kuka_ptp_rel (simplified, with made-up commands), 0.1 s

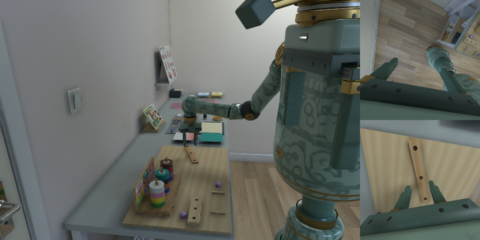R joints 19 29 9 75 64 -118 101, 418 -485 79, 1 -1 -100, -97 -23 -1, 45. L joints 17 138 -16 115 161 -91 32, 292 449 500, 0 0 -100, 0 -100 0, 110. Torso joints 451. Base. Camera 441 725 611, 2 -95 -31, -100 -1 -3

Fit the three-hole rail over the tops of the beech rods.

R: PTP_REL {A1 -0.02, A2 0.06, A3 0.01, A4 -0.74, A5 -0.36, A6 0.94, A7 -0.53}
L: PTP_REL {A1 0.06, A2 0.02, A3 -0.03, A4 0.04, A5 0.00, A6 0.00, A7 0.00}
